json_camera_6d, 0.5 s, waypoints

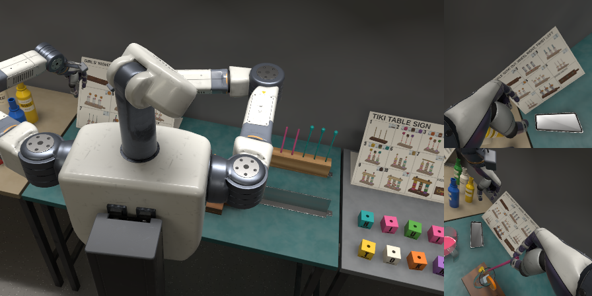R -266 -127 1387, -16 67 72, -20 -74 64, 0, tips 17 37 125, 16 54 126, 6 44 67, -10 41 60, -21 40 55. L -507 -210 1523, -7 70 71, -24 68 -70, 27, tips 15 -18 124, 15 -76 126, 7 -44 74, -10 -40 66, -21 -39 59. Base. Camera 1281, 7 -70 -71
{"right": {"position": [-0.266, -0.127, 1.387], "rotation": [-0.966, 0.042, -0.256, -0.202, -0.741, 0.640], "gripper": 0.000, "thumb": [0.017, 0.037, 0.125], "index": [0.016, 0.054, 0.126], "middle": [0.006, 0.044, 0.067], "ring": [-0.010, 0.041, 0.060], "little": [-0.021, 0.040, 0.055]}, "left": {"position": [-0.507, -0.210, 1.523], "rotation": [0.967, 0.220, -0.125, -0.244, 0.676, -0.695], "gripper": 0.027, "thumb": [0.015, -0.018, 0.124], "index": [0.015, -0.076, 0.126], "middle": [0.007, -0.044, 0.074], "ring": [-0.010, -0.040, 0.066], "little": [-0.021, -0.039, 0.059]}, "base": [0.000, 0.000, 0.000]}

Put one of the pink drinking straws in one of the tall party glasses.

{"right": {"position": [-0.280, -0.070, 1.447], "rotation": [-0.965, 0.041, -0.257, -0.202, -0.741, 0.640], "gripper": 0.000, "thumb": [0.017, 0.042, 0.123], "index": [0.017, 0.049, 0.124], "middle": [0.006, 0.044, 0.067], "ring": [-0.010, 0.041, 0.060], "little": [-0.021, 0.040, 0.055]}, "left": {"position": [-0.507, -0.210, 1.523], "rotation": [0.967, 0.220, -0.125, -0.244, 0.676, -0.695], "gripper": 0.027, "thumb": [0.015, -0.017, 0.124], "index": [0.015, -0.076, 0.126], "middle": [0.007, -0.044, 0.073], "ring": [-0.010, -0.040, 0.066], "little": [-0.021, -0.039, 0.059]}, "base": [0.000, 0.000, 0.000]}
